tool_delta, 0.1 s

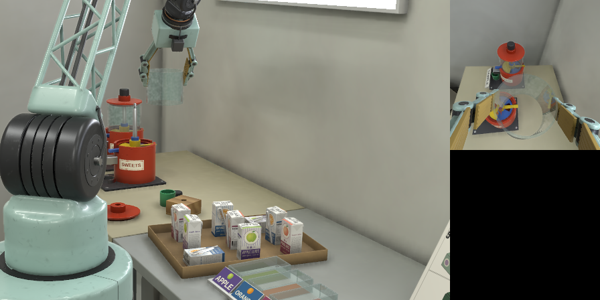R -176 291 2152, -18 79 58, 95 -1 31, 112. Base. Camera 625, 1 23 97, 100 -3 0

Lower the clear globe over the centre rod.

R528454503502501499490 B500500500
